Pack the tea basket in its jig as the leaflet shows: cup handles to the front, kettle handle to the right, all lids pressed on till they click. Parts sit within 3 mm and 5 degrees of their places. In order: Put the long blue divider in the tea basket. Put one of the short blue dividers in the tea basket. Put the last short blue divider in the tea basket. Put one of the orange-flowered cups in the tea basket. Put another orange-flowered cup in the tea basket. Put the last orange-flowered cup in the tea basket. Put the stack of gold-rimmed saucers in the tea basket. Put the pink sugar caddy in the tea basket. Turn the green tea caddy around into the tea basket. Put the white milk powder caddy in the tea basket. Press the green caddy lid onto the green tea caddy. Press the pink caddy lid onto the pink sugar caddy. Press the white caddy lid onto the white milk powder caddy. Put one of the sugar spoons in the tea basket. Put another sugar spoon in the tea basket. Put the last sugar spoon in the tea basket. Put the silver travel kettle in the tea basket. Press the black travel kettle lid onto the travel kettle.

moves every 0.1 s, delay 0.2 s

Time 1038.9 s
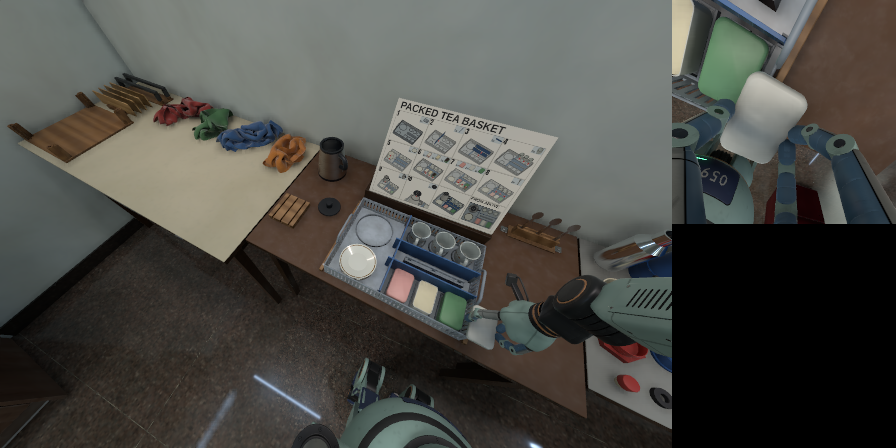C558 R592650267501600500587499452041t500439649i508509646m491509647e565510236 E528558

R463501532
R468503534
R472505533
R481508524
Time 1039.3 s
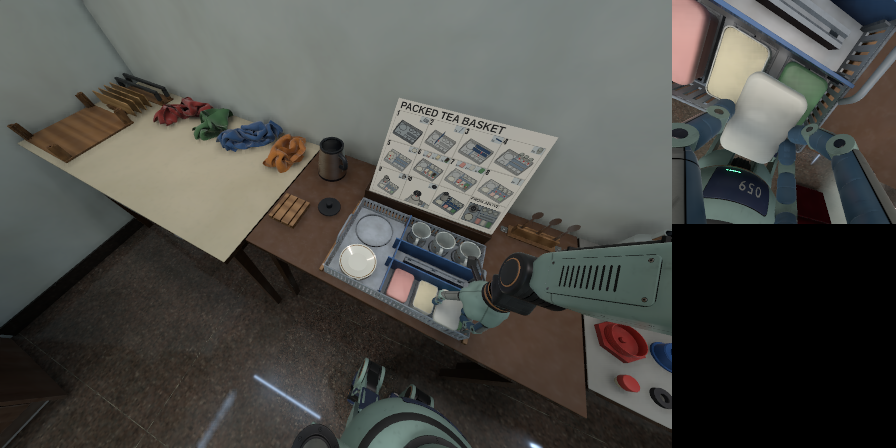C558 R576650280501600499588499452041t500439649i508509646m491509647e560511241 E528558

R489510514
R496507506
R499503502
hold
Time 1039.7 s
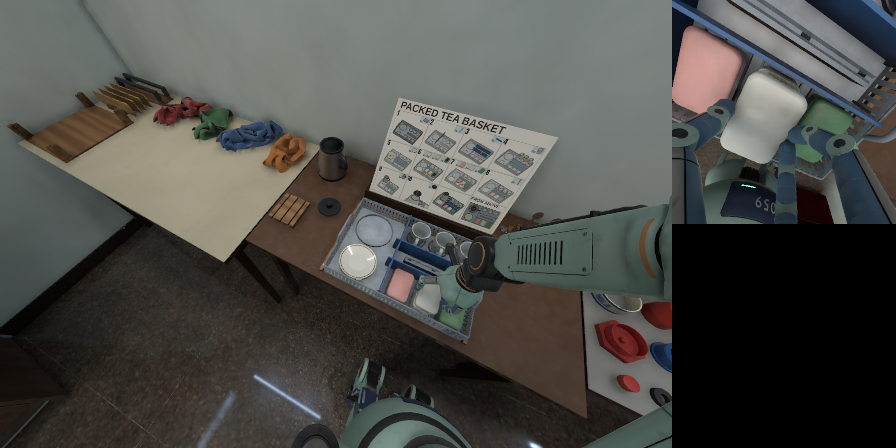C558 R570653287500600499587500452041t500439649i508509646m491509647e560514247 E528558

hold
R500504500500499500500
R501509500
R501513501501499500500
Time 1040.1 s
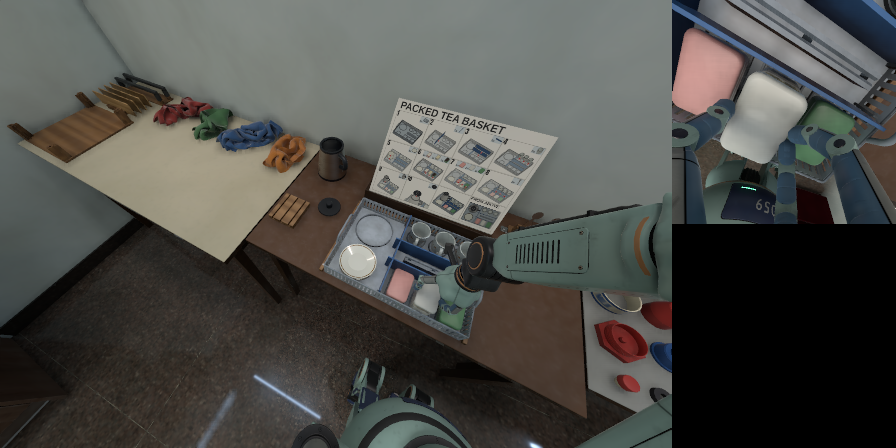C558 R570654287500600500588500452041t500439649i508509646m491509647e560514248 E528558

R501513501
R500513500
R500513500
R500511500
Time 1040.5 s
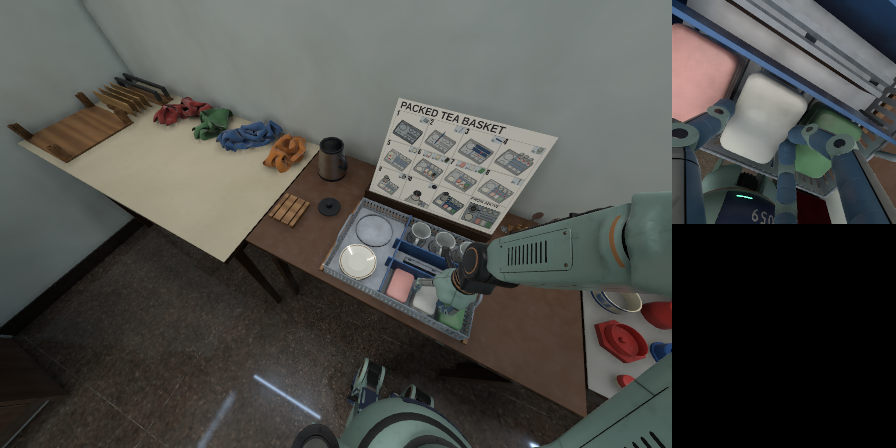C558 R570660287500600500588500453041t500439649i508509646m491509647e562517253 E528558

R500507501
R500506500
hold
R500501500
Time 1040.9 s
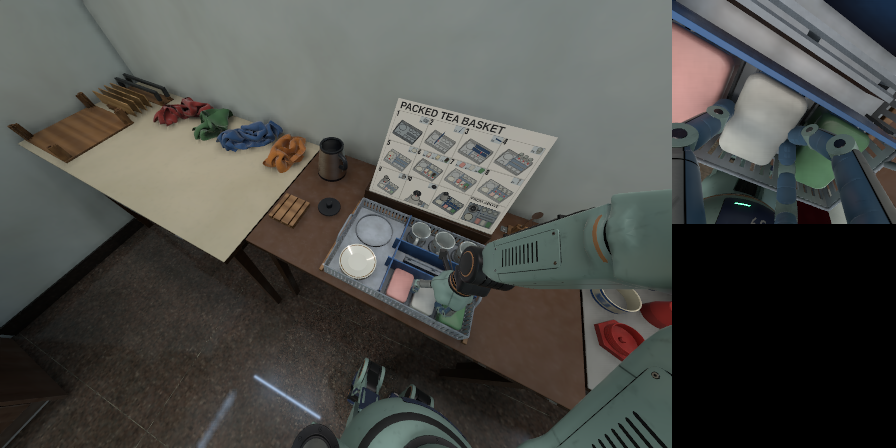C558 R570662288499600501588501453041t500438649i508509646m492509646e563519255 E528558

R500499500
R500499500
hold
hold
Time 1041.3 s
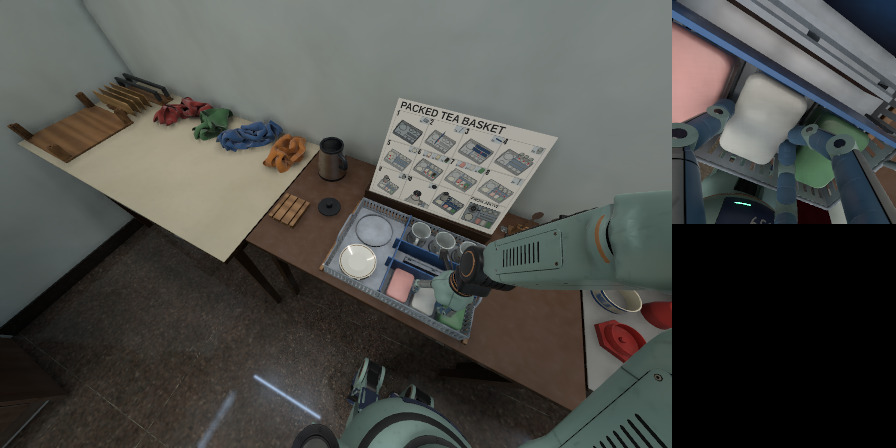C558 R571662287500600501588501453041t500439649i508509646m491509647e562519255 E528558

Rt500501500i504502500m496502500
Rt500501500
Rt500501500
Rt500501500i505501499m495501499
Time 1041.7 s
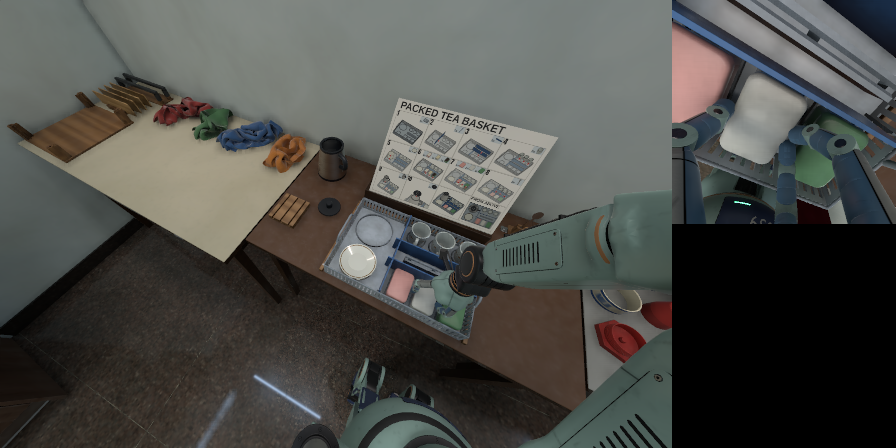C558 R571662287500600501588500453045t500438648i509510646m490510646e562519255 E528558

Ri505501499m495501499
Ri505500500m495501500
Ri504502501m497501501
Ri502502501m500501501
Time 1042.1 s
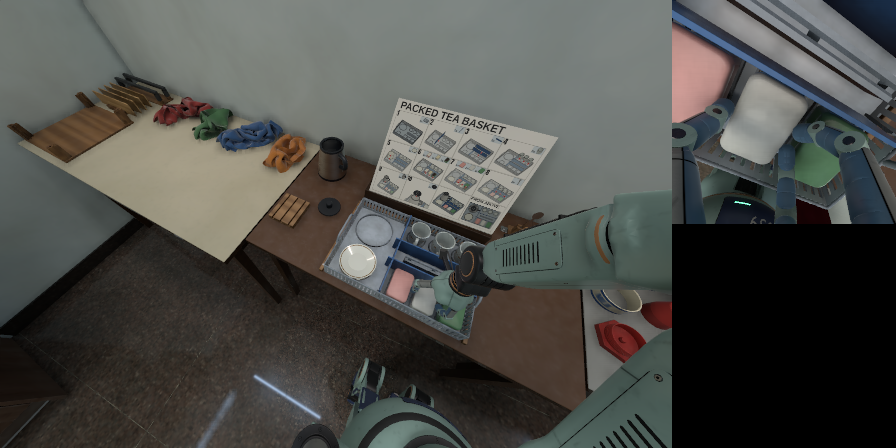C558 R571662287500600501588500453051t500438648i514511645m485512645e562519255 E528558

hold
hold
R500493500
R500486500
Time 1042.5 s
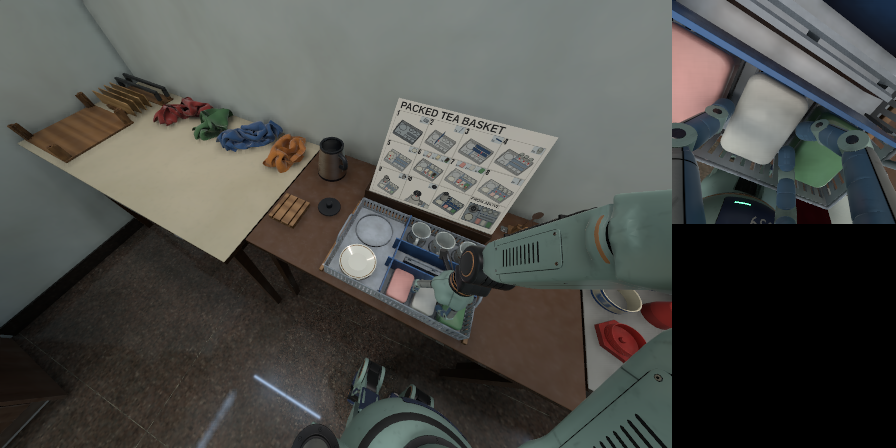C558 R571662287500600501588500453053t500438648i516513646m484513646e562519255 E528558

R500485500
R500488500i501499500m499499500
R500492500499500500500i501498500m498498500
hold
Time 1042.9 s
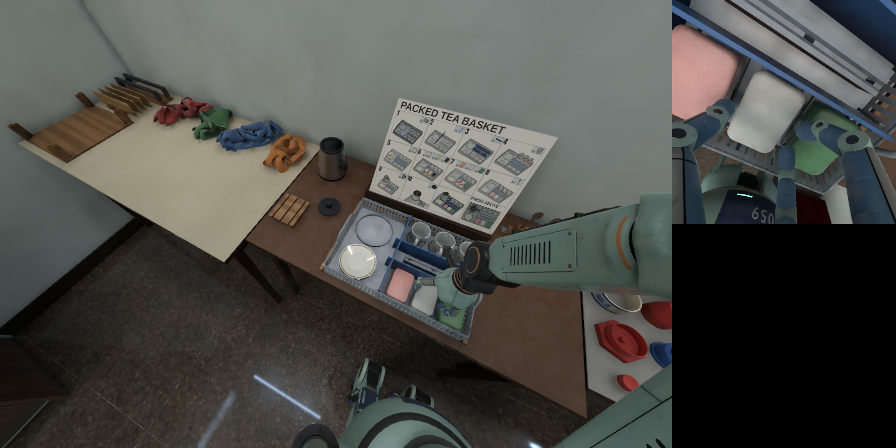C558 R571656287500600501588501453052t500438648i516513646m484513646e561515249 E528558

Ri501498500m498499500
hold
R500499500t500508498i498498500m502498500
R501490501500499500500t500514498
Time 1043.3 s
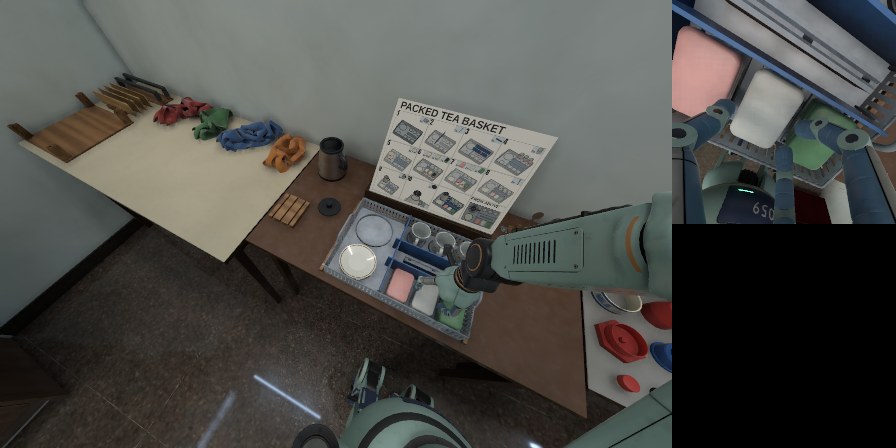C558 R571655287500600500588500453053t500438648i518511646m482511646e561515249 E528558

R504480502500497500500t500513498
R514471506500493500500t500511499
R525468511500488500500t500512500
R536472517500483500500t500512500
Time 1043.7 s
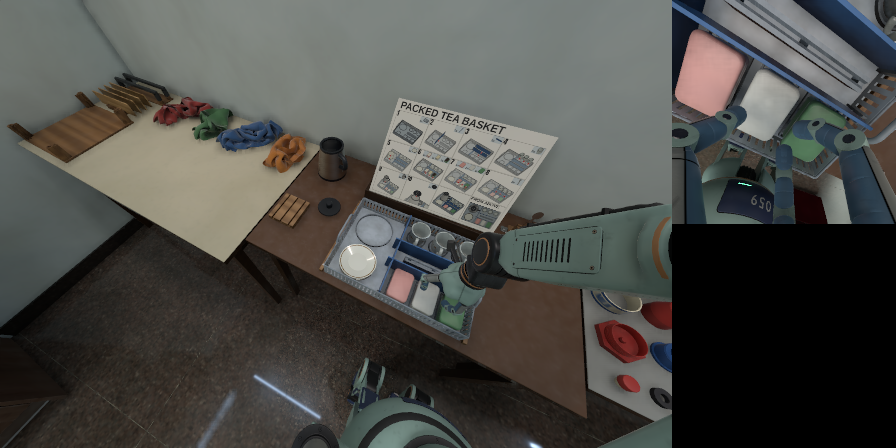C558 R573647289500600500591500458039t500453646i516509646m485509646e560512243 E528558

R542478520499480500500t500512500
R545485521499478499500t500512500
R546489522500477499500t500511500
R547492522500477499500t500512500
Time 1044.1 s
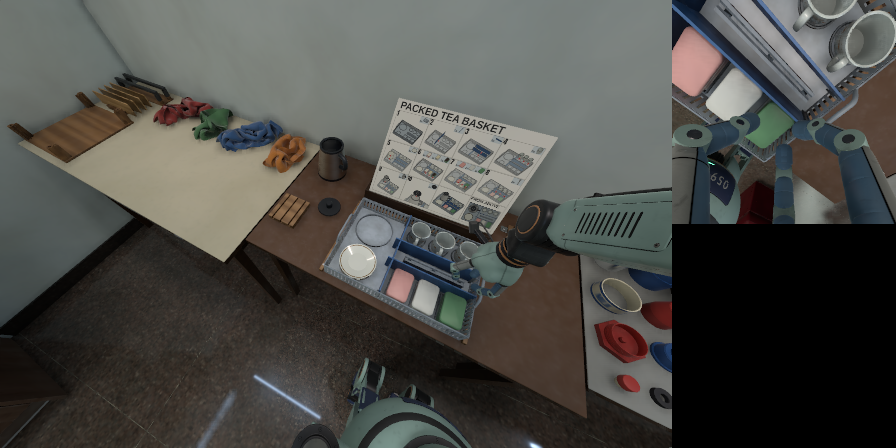C558 R591637296500600500599500486029t500468646i515509646m485509646e563512242 E528558

R548494522500477499500t500503499i497498499m503498498
R548497522500477500500t500510495i484491492m515491491
R548498522500476500500t500503499i498498499m503498499
R547499522500477499500t500512496i489494494m511494494
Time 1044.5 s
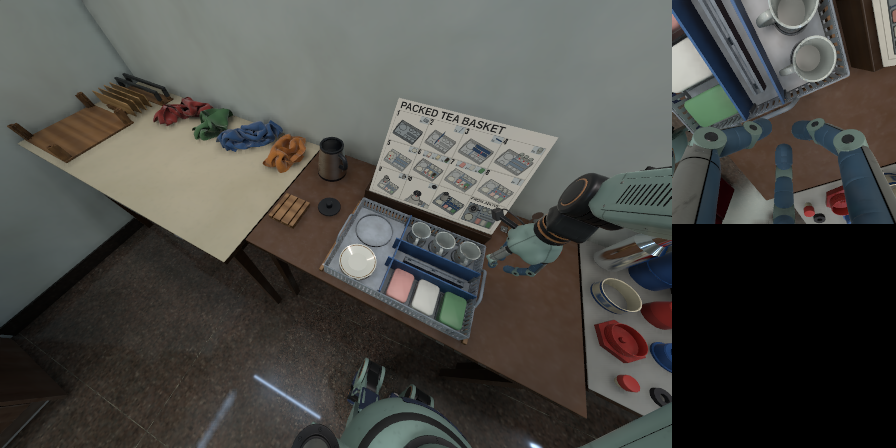C558 R612634306499600500598501521016t500478645i511507644m489506644e573519250 E528558

R548499523500476499500t500517493i484491488m517491488
R547500523500476499500t500497503i507504504m493504504
R548501522500477499500t500493505i510507506m490507506
R547501522500477499500i510507505m490507505
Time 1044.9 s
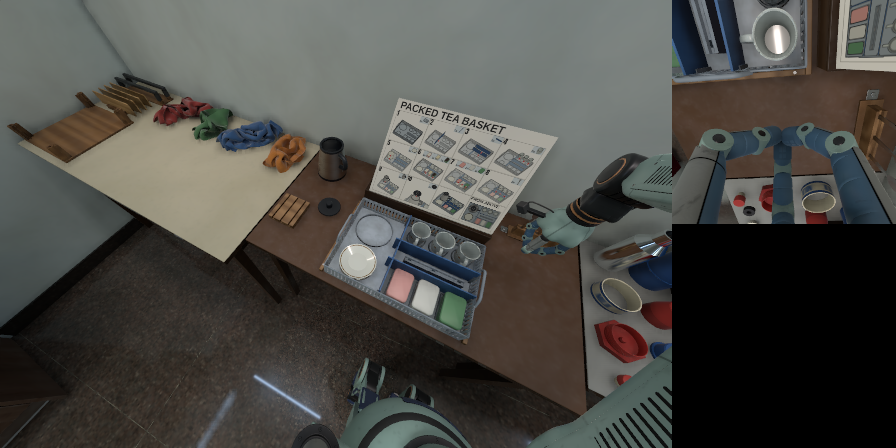C558 R633634316500600499584501554000t500489642i506502641m494502641e584529258 E528558

R547500522500477499500i505504502
R544500521500478500500
R542500520501479500500
R532501515501484499500
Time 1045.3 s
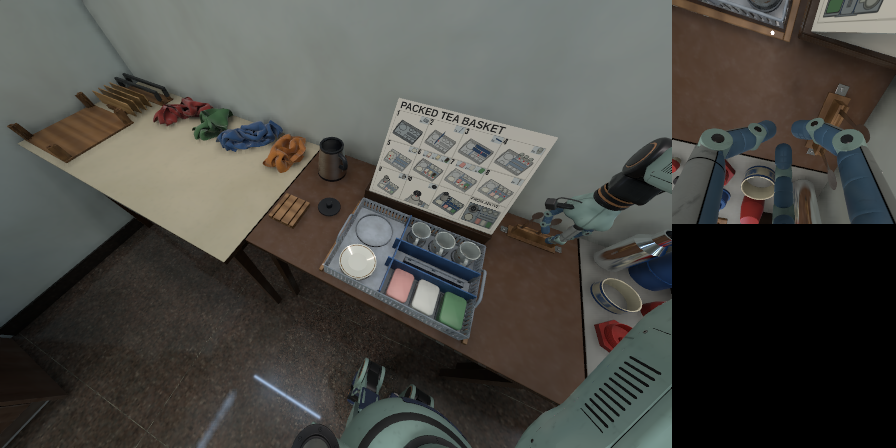C558 R653634325500600498561502579019t500482646i515509646m485508646e596545266 E528558

R521501510500490499500
R510500505500495499500
hold
hold
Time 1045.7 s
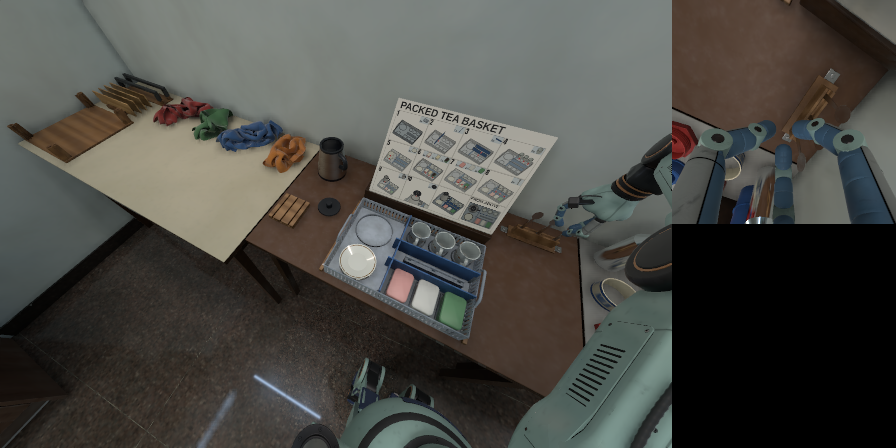C558 R664634330500600498546501589020t500482647i515509647m484509646e603558270 E528558

hold
hold
hold
R500499501
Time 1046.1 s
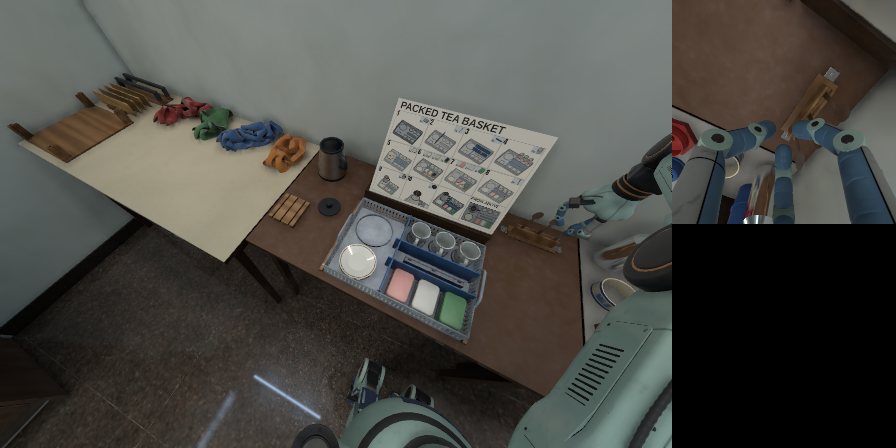C558 R664634330501600499546501589020t500482647i515509647m484509646e603558270 E528558

hold
R500500501
hold
hold
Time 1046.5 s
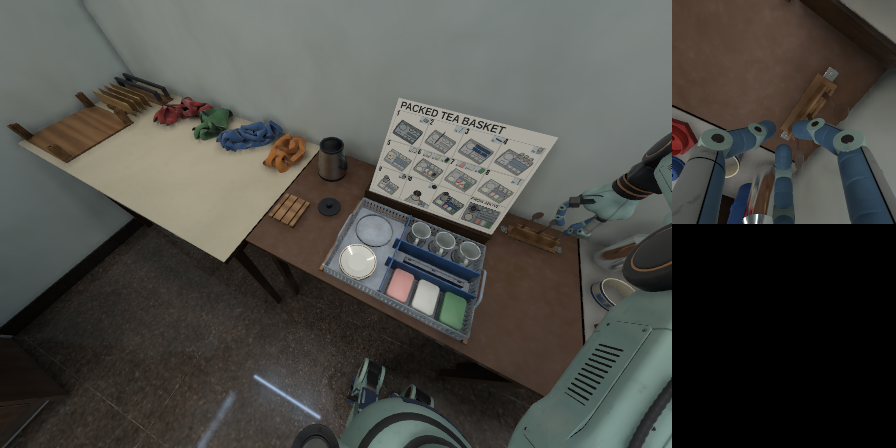C558 R664634330501600499546501589020t500482647i515509647m484509646e603558270 E528558

B501500500
B510499500
B524498500
B535497500
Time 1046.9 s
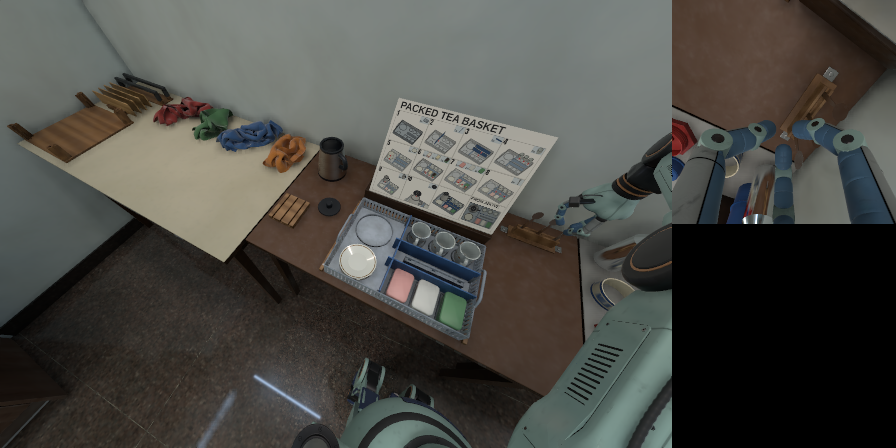C558 R664633330501600499546500589020t500482647i515509647m484508646e603558271 E528558

B536497500
B527498500
hold
hold
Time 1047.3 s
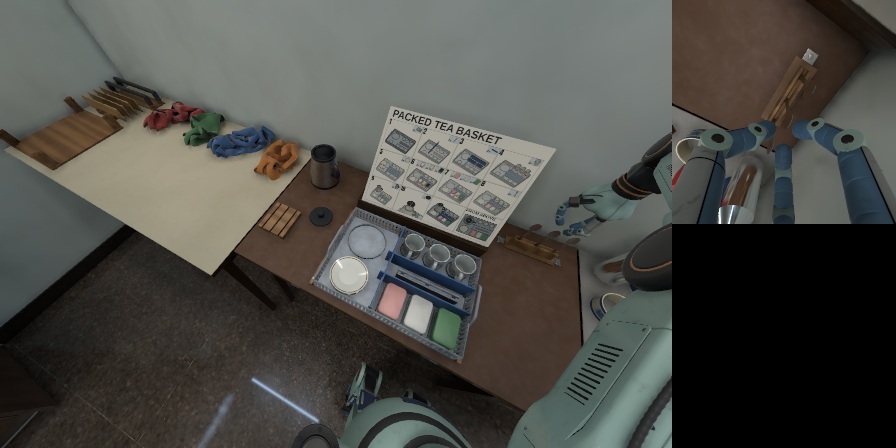C558 R663635330500600498546501589020t500482647i515509647m484509646e602558268 E528558

hold
hold
hold
hold
